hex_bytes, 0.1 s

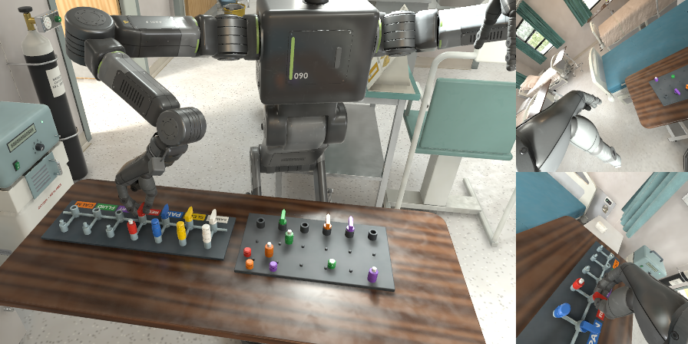R -248 559 663, -1 100 -2, -99 -1 12, 2, tips 14 37 124, 24 55 125, 7 54 125, -10 43 56, -22 42 51. L 443 251 746, 0 100 0, -9 0 100, 96, tips 15 12 123, 21 -106 124, 4 -106 125, -13 -107 122, -28 -104 102. Base. Camera 1476, 0 57 82, 100 0 0

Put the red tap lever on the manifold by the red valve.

8047FC7C9800800800FFF7EE77C82F80C83181380883881D800800800800800800800800800800800800000800800800800800800800800800800800800800800800800800800
